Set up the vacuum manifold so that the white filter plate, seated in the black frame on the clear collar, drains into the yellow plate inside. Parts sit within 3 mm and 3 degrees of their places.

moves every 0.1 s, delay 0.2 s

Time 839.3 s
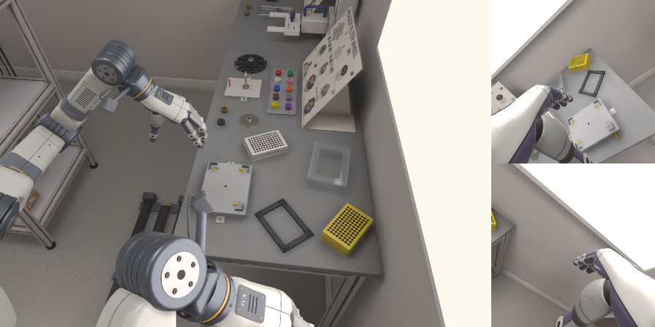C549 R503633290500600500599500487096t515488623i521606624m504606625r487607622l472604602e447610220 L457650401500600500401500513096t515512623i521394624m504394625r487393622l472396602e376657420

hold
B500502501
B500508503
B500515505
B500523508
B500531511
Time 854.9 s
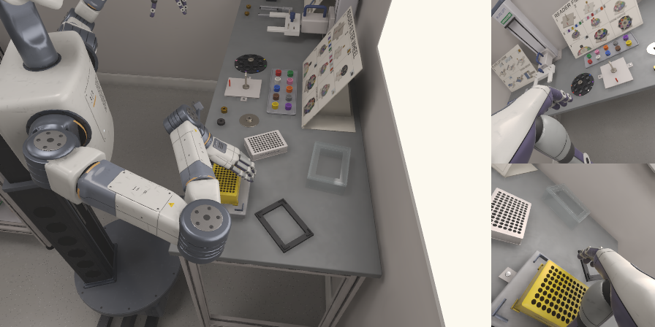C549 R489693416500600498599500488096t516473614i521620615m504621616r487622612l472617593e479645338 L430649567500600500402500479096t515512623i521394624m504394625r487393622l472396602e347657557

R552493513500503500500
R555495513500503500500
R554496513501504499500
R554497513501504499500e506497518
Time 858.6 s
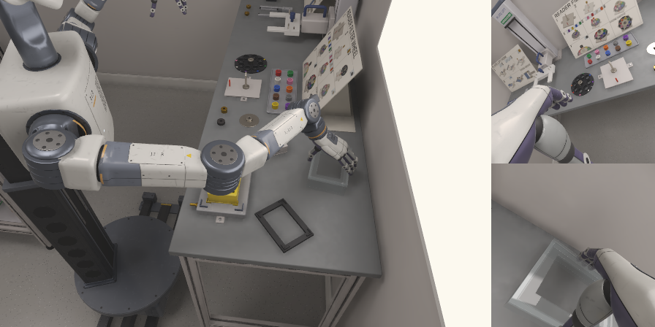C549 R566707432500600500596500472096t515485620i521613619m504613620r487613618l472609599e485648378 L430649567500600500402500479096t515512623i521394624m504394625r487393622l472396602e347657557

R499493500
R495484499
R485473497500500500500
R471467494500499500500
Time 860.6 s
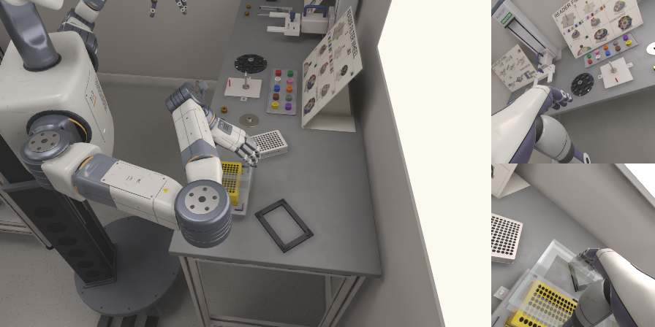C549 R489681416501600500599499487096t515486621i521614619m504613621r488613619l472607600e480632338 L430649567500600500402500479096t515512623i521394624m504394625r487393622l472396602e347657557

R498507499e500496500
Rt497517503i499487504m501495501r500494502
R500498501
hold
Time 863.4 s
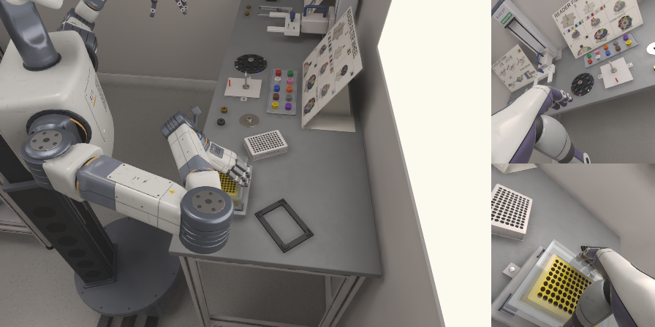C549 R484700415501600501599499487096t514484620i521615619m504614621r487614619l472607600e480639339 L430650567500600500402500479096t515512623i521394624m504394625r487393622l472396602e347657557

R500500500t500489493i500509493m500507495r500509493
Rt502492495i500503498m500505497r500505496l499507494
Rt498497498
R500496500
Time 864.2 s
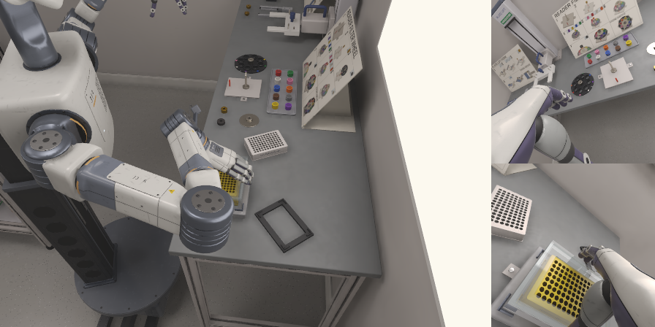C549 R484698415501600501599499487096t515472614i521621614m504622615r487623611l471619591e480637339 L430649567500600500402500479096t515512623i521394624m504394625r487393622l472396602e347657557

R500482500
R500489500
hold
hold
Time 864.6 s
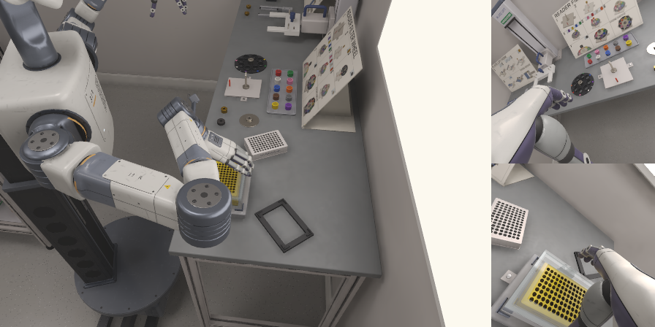C549 R484689415501600501599499487096t515472614i521621614m504622615r487623611l471619591e480632338 L430650567500600500402500479096t515512623i521394624m504394625r487393622l472396602e347657557

hold
Ri500500501m500499500
Rt500503503i498496504m499485503r500491504l500499501
Rt502508506i496490507m500445495r500459505l501478513
Rt502513507i495486508m501430474r502425481l505442511
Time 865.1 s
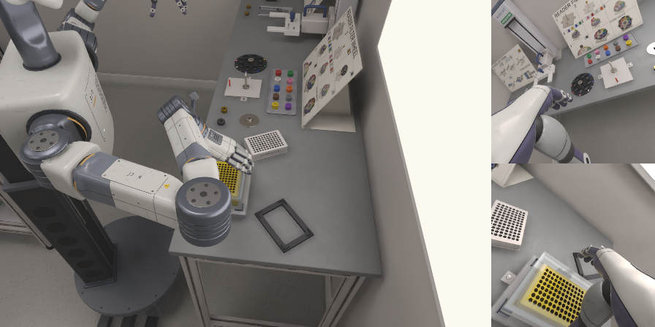C549 R484688415501600501599499487096t515472614i521622614m504622615r487623611l471619591e480632338 L430650567500600500402500479096t515512623i521394624m504394625r487393622l472396602e347657557

Rt501513506i496488506m502443461r502431456l507425483
Rr505461453l506445456
Rt499504502m501493485r502492475l505477461
Rm501498493r500499490l501499482
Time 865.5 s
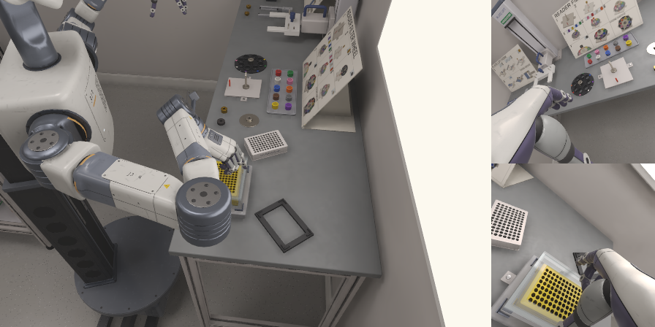C549 R484688415501600501599499487078t517485622i516608623m505548586r490544584l476548592e480632338 L430650567500600500402500479096t515512623i521394624m504394625r487393622l472396602e347657557

Rt499500500m500499495l501500495
Rl501500497
Rl501500498
Rl500500499
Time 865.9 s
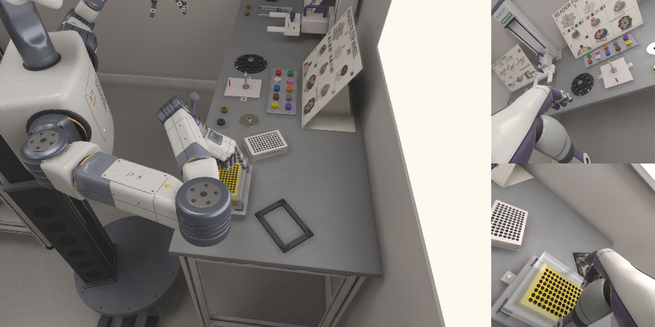C549 R484688415501600501599499487073t515487623i515606623m506544575r490540567l478539562e480632338 L430650567500600500402500479096t515512623i521394624m504394625r487393622l472396602e347657557

Rl500500499
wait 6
R509502495500498500500t500509502i500492502
R520504490500496500500t500516501i500482499
R532506484500491500500t500516499i500483497
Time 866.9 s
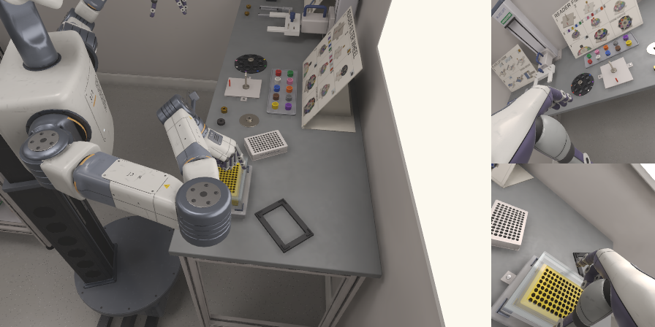C549 R484688415501600501599499487072t515487623i515606623m506544575r490540567l478539560e480632338 L430650567500600500402500479096t515512623i521394624m504394625r487393622l472396602e347657557

R539508480500485500500t500511495i500487491e478499461
R544509478500482499500t500510489i501488484e475497461
R545508478500480499500t501511484i501489487
R545508478500479499500t501511487i501490492
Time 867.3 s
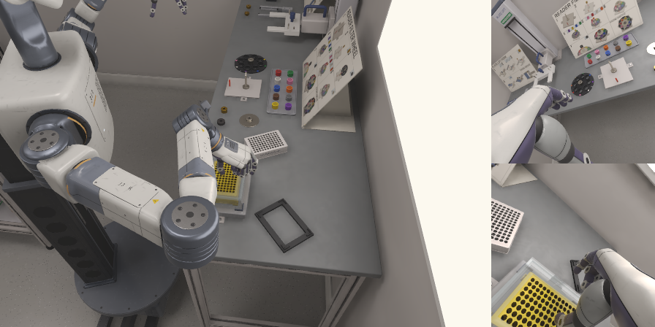C549 R498691408500600500600500503043t515506621i515584619m506544575r490540567l478539560e471631322 L430649567500600500402500479096t515512623i521394624m504394625r487393622l472396602e347657557

R545509478501479499500t501512492i501491498
R546510477501479499500t501510498i501495500
R544510478500480499500t500504499i500496500
R542515480500484499500
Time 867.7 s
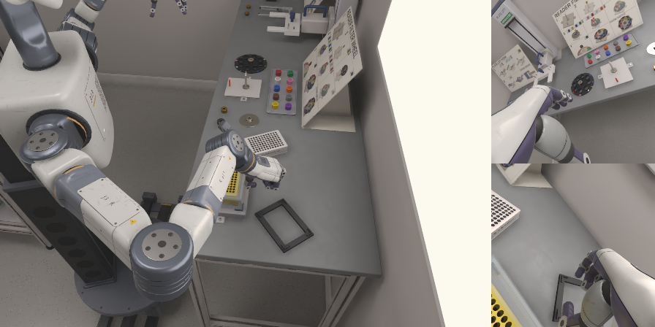C549 R517695398501600500595499533021t517521607i517570608m506544575r490540567l478539560e463632312 L430649567500600500402500479096t515512623i521394624m504394625r487393622l472396602e347657557

R537521482501489499500t500499500
R525526488501494499500t500502500i500499500e505504505
R514527493t500500499i500498499r500500499e506506507
R507522497t500503499i501495498m501500498r500500497l500500498
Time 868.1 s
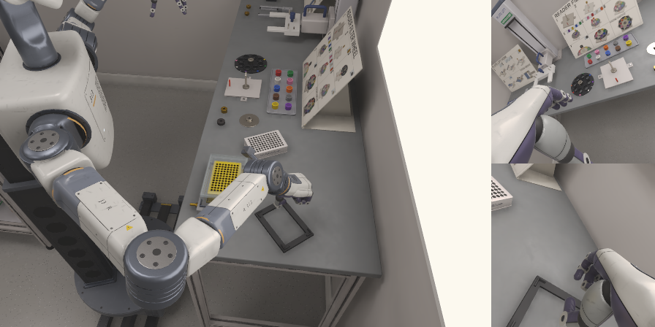C549 R532701390501600500586499551018t517523606i517569608m506544574r490540567l478539560e463634312 L430650567500600500402500479096t515512623i521394624m504394625r487393622l472396602e347657557

R502516499500500500500t500501500i500499500m501500500r500500499l501500500
R500509500t500503500i500498499m500500499r500500499l501500499
Rt500500501i499503501m500500501r500500502l500500501
Rr500500501l500500501
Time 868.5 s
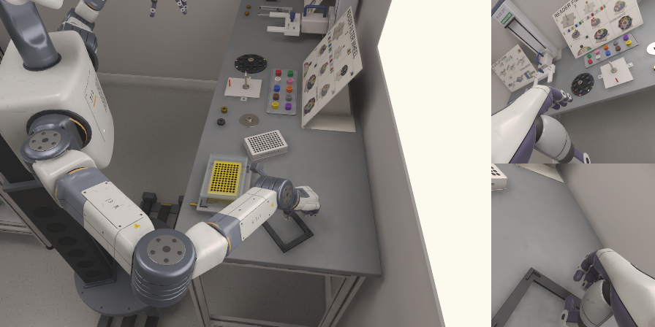C549 R536711388502600501585498553014t517525606i518565607m507544573r490540565l479539559e465636314 L430649567500600500402500479096t515512623i521394624m504394625r487393622l472396602e347657557

Rm500500501
R499501500
R499506500
R499512500500501500500
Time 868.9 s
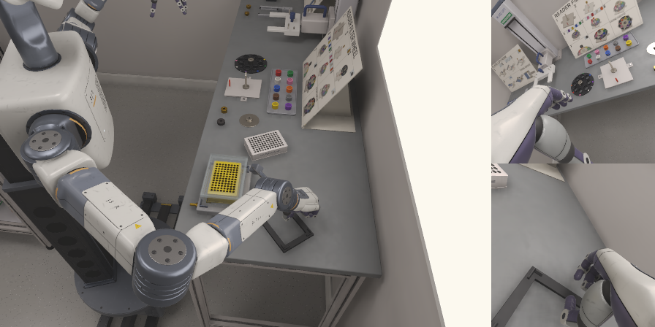C549 R536711388502600501585498553015t517526607i517568608m506544574r490540566l479539560e465637314 L430650567500600500402500479096t515512623i521394624m504394625r487393622l472396602e347657557

R500514500
R500513500
R500511500
R500508500
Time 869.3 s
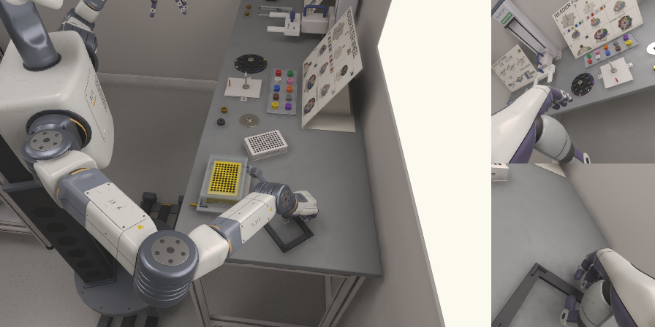C549 R536716388502600501586498552015t517526607i517568608m506544574r490540566l479539560e465638315 L430650567500600500402500479096t515512623i521394624m504394625r487393622l472396602e347657557

R500505500
R500503500
hold
Rt501500500
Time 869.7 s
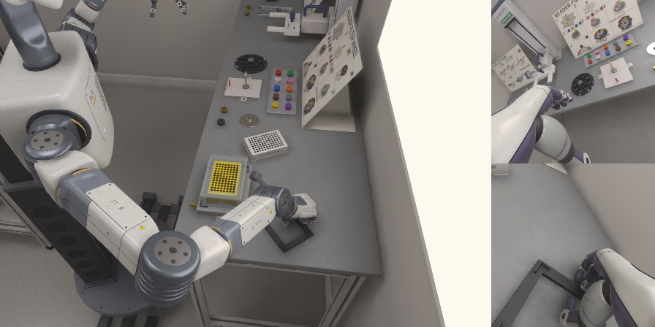C549 R536719388502600501586498552015t517526606i517568608m506544574r490540566l479539560e466640316 L430649567500600500402500479096t515512623i521394624m504394625r487393622l472396602e347657557

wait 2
Rt501505500i501495500
hold
R500501500
Ri500496500
Ri500496501
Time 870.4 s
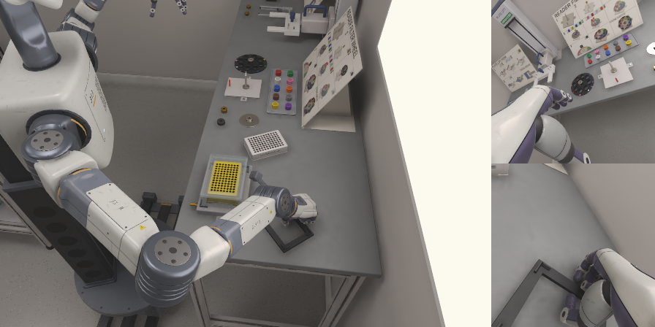C549 R536719388502600501586498552010t518529606i518565607m506544574r490540566l479539560e466640316 L430650567500600500402500479096t515512623i521394624m504394625r487393622l472396602e347657557

R500502500t500501501i500496501
Rt500503500i501496500
R499502499t499500500i501495500
R499502499t500501499i500498499
Rt500504498i500496498m500500497r500500498l500501498
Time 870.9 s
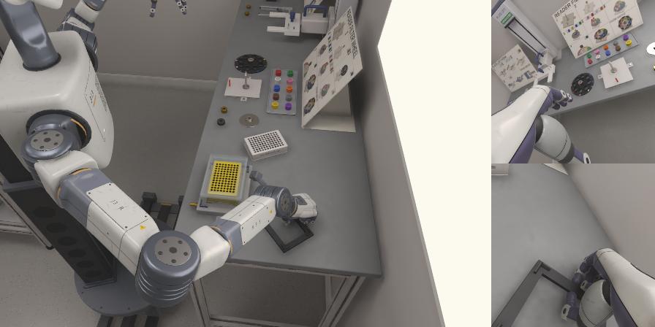C549 R536719389502600501586498552005t518531606i518560608m506544574r490540566l479539560e466640316 L430649567500600500402500479096t515512623i521394624m504394625r487393622l472396602e347657557

Rt501508496i501494496r500500497l501500497
R500501499t501508496i501493496m500500497l501500497
Rt501509496i502491496m500500497r500500497l501501497
Rm500500497r500500497l501500497
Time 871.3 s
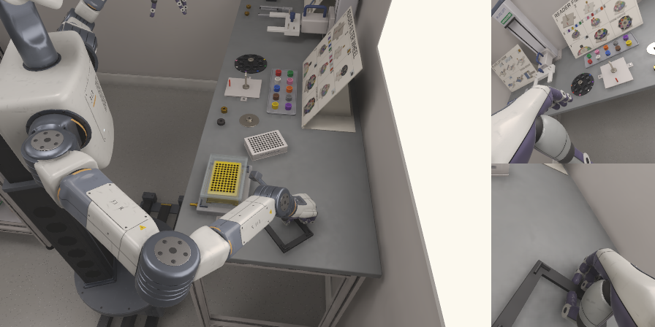C549 R536719388502600501585498552004t518532606i518559608m506544572r490540564l479539558e465640316 L430650567500600500402500479096t515512623i521394624m504394625r487393622l472396602e347657557

Rm500500497l500500498
R500501500t500508496m500500497r500500497l500500498
hold
R500497500m500500497r500501497l500501498
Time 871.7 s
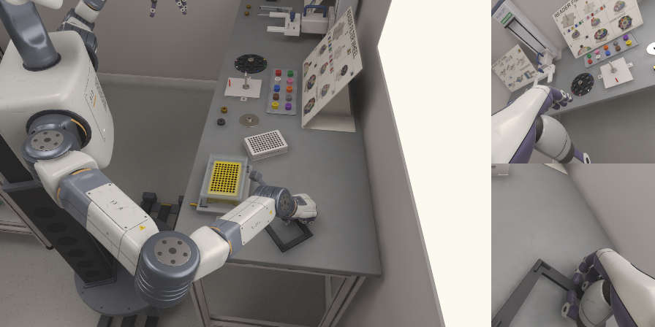C549 R536719388502600501586498552004t518533606i519559608m506544569r490540561l479539555e465640315 L430649567500600500402500479096t515512623i521394624m504394625r487393622l472396602e347657557

R500490500
R501478500m500500497l500501498
R500465501m500501498r500501499
R497455503
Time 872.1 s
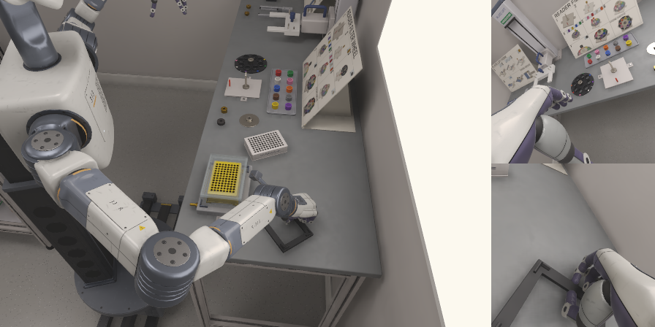C549 R536717388502600501586498552004t518533606i519559608m506544565r490541558l479540552e465639315 L430650567500600500402500479096t515512623i521394624m504394625r487393622l472396602e347657557

R491452505500501500500
R482455509500506500500m500501499r499501499l500501500e494482494
R472462516500513501500e498484498
R464470521500520501500e504488505
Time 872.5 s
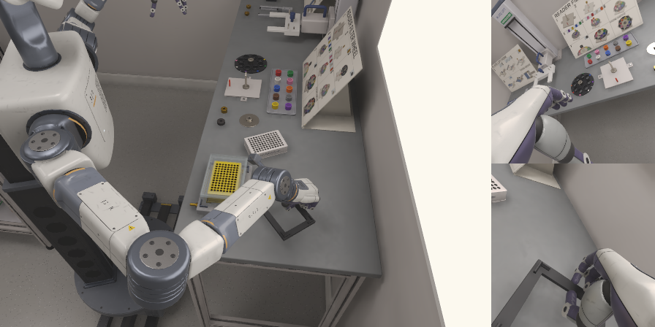C549 R534700389502600501586498551004t518533606i519559608m506545563r490542557l478541551e463634312 L430649567500600500402500479096t515512623i521394624m504394625r487393622l472396602e347657557

R459476524500524501500e510489512
R459478524500525501500e516491519
R458479524500526501500e521490526
R457483524500524501500e524488534
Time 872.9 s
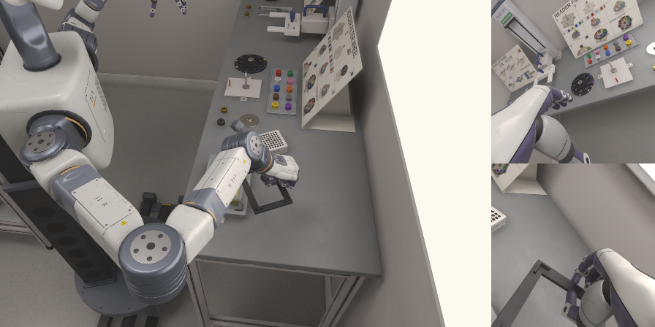C549 R520686397502600501596498527004t518533606i519559608m506545562r490542556l478542551e464628313 L430650567500600500402500479096t515512623i521394624m504394625r487393622l472396602e347657557

R457489525499519501500e525490539
R464502521499512501500e520495534
R476521514499506501500
R488532507
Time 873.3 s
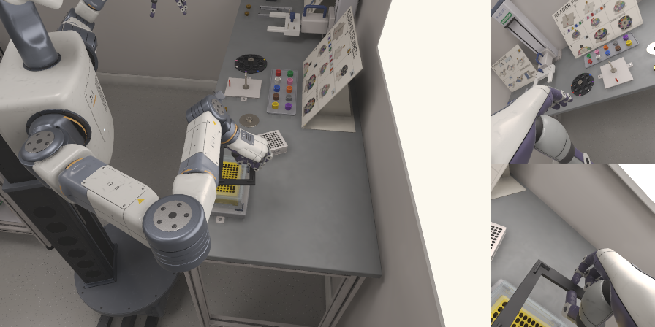C549 R500678409502600501600498492004t518533606i519559608m506545562r490542556l478542551e475623328 L430649567500600500402500479096t515512623i521394624m504394625r487393622l472396602e347657557

R495531502
R499525500
R499518500
R499510501
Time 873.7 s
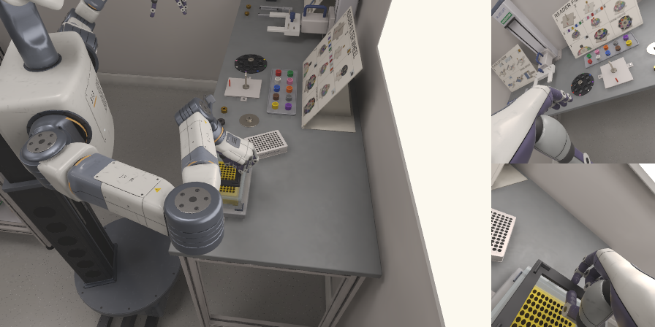C549 R495689411501600500599499488004t518533606i519559608m506545562r490542556l478542551e477628332 L430649567500600500402500479096t515512623i521394624m504394625r487393622l472396602e347657557

R500504501
R501501500
hold
hold
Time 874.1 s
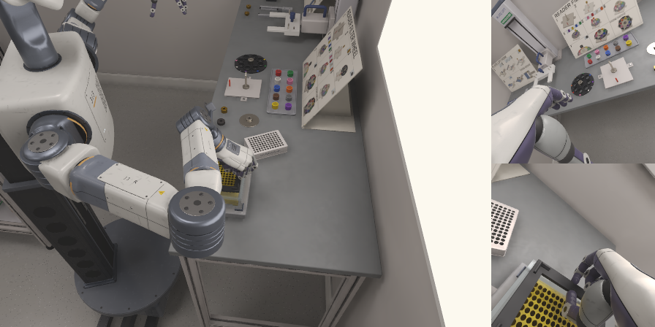C549 R495694412501600500599499489004t518533606i519559608m506545562r490542556l478542551e478631333 L430650567500600500402500479096t515512623i521394624m504394625r487393622l472396602e347657557

R500501500501501497500
R501503501501502494500
R500505501501502495500
R500505500501501498500
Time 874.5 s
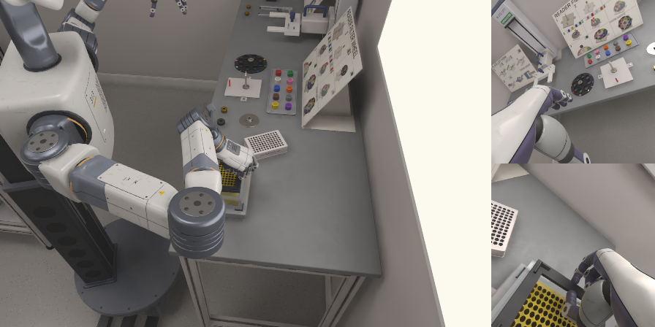C549 R495694412503600500599497488004t518533606i519559608m506545562r490542556l478542551e478632333 L430649567500600500402500479096t515512623i521394624m504394625r487393622l472396602e347657557

R500505499
R500504499e500498500
R500502499
R500501499
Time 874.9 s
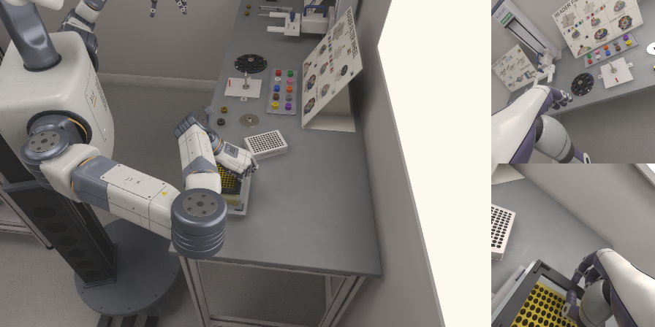C549 R496697412507600501599493486004t518533606i519559608m506545562r490542556l478542551e478634333 L430650567500600500402500479096t515512623i521394624m504394625r487393622l472396602e347657557

R499502499498500500500
R499502500497500500500
R499502501
R498502501499500501500
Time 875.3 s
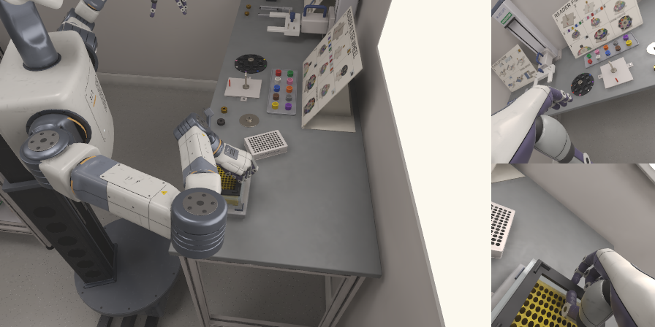C549 R496698411507600500599493486004t518533606i519559608m506545562r490542556l478542551e478633334 L430650567500600500402500479096t515512623i521394624m504394625r487393622l472396602e347657557

R498502500
R498501500
hold
hold
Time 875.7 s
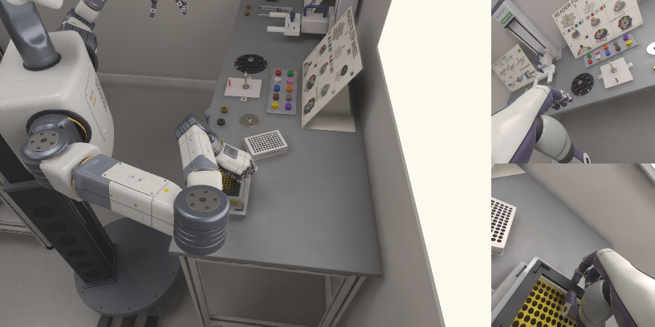C549 R495698411507600498599493486004t518533606i519559608m506545562r490542556l478542551e479634335 L430650567500600500402500479096t515512623i521394624m504394625r487393622l472396602e347657557

hold
Rt500504498i500495497
Rt500499500i500499500
Rt500497501i500502500
Rt500495501i500504500
Rt499494499i499510500m500499503r500499502l500499501
Rt499495499i498509499m500498507r500499504l501498505
Ri499505499m500498507l500499503
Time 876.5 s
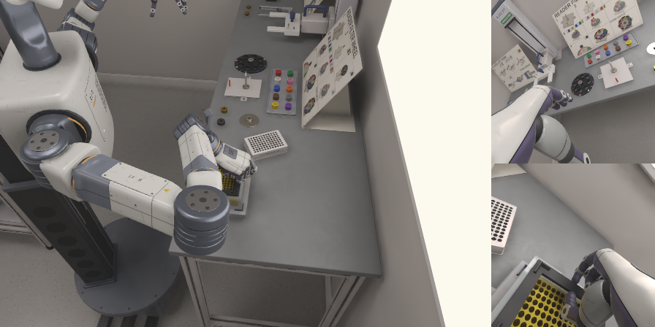C549 R495699411507600498599493486008t518530607i519561608m506545562r490542556l478542551e479634335 L430649567500600500402500479096t515512623i521394624m504394625r487393622l472396602e347657557

Rm500499507r500499506l501499505
R500496500i500499500m500500505l501499504
R500488500r500499505
R500481500m500500502r500500502l500500502
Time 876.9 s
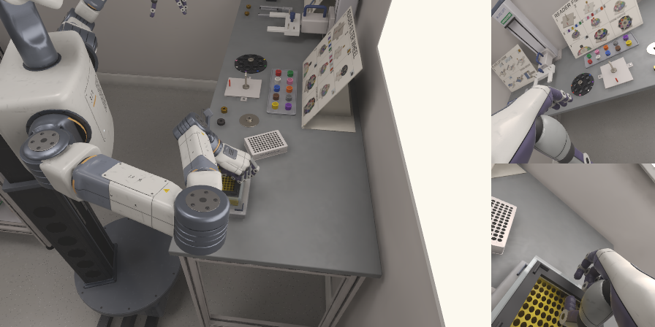C549 R495699411507600498599493486016t517525606i517569607m506543570r490541561l478540555e479634335 L430650567500600500402500479096t515512623i521394624m504394625r487393622l472396602e347657557

R500476500m500500501r500500502l500500501
R500477500l500500501
R500482500
R500489500e499491502
